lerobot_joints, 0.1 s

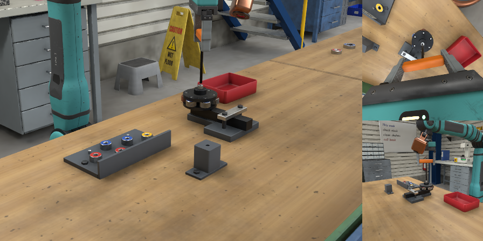R joints -1 -5 92 0 93 -51, 604 14 205, 0 1 -100, -79 61 1, 83. Camera 1378 -882 483, -63 68 -38, 73 69 1
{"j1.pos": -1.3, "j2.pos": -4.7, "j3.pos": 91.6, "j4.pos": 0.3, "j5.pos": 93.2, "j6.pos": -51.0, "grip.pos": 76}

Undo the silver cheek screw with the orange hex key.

{"j1.pos": -1.5, "j2.pos": -4.9, "j3.pos": 91.9, "j4.pos": 0.0, "j5.pos": 92.6, "j6.pos": -16.3, "grip.pos": 67}
